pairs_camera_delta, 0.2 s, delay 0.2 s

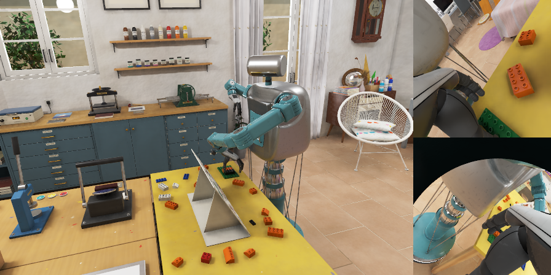R 229 -191 1946, 4 95 32, 26 30 -92, 96, tips 15 -12 123, 21 106 124, 4 106 125. L 158 200 1560, 5 94 33, -99 1 12, 77, tips 15 -1 124, 21 -92 125, 4 -93 125. Base. Camera 756, -5 -94 -33

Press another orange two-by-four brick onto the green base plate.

R: position x=+0 y=+0 z=+0 thumb thumb_x=+0 thumb_y=+0 thumb_z=+0 index index_x=+0 index_y=+0 index_z=+0 | L: position x=+24 y=+24 z=-72 rotation rx=+0.7 ry=+20.2 rz=+6.6 grip=+1 thumb thumb_x=+0 thumb_y=+0 thumb_z=+0 index index_x=+0 index_y=+0 index_z=+0 middle middle_x=+0 middle_y=+0 middle_z=+0
